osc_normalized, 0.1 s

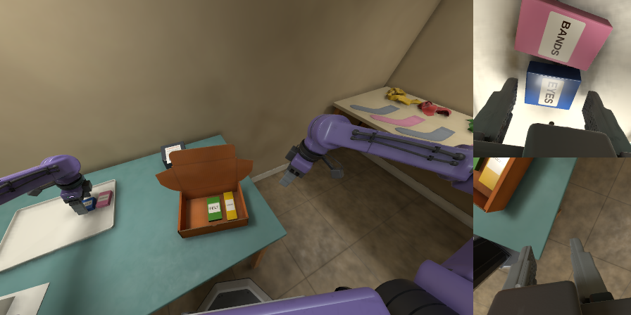R 426 -217 202, 6 25 -97, 76 -64 -11, 40. L 515 578 36, -9 24 -97, -94 -33 1, 74. Base. Camera 130 -9 638, 68 -8 -72, -12 -99 0

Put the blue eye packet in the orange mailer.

[0.000, 0.000, 0.000, 0.000, 0.000, 0.000, 0.16, -0.002, 0.000, -0.012, 0.000, 0.000, 0.000, -0.57, 0.000, 0.000, 0.000]
